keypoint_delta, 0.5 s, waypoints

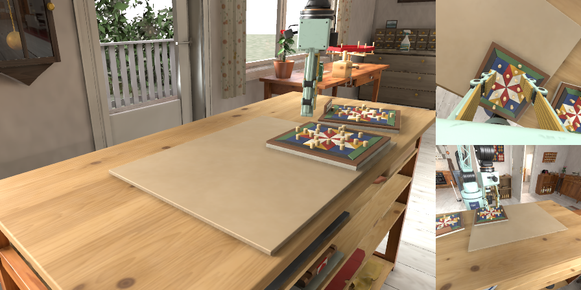R 267 239 977, -1 100 0, 34 0 94, 74. Camera 1198, -1 35 94, 100 2 0

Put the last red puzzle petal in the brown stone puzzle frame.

R474460510487501457519499544
